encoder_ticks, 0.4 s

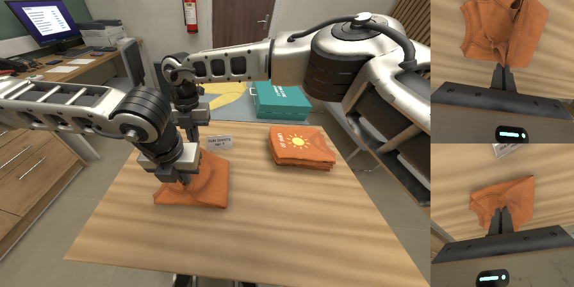R joints 103 -6 -108 66 -65 85 72, 438 66 131, -13 -7 -99, -9 -99 8, 3. L joints 93 38 -92 133 -95 83 -89, 312 78 129, 11 -10 -99, -10 -99 9, 4. Torso joints 377. Base. Head 0 46. Camera 121 0 451, 70 0 -72, 0 -100 0
3215,1983,822,2796,1307,3016,2868,3,3111,2475,998,3566,966,2991,1038,4,377,0,0,2048,2049,2569

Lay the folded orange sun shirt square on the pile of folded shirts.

3149,1881,803,2657,1290,3004,2837,0,3060,2575,948,3590,883,2957,969,0,377,0,0,2048,2048,2567
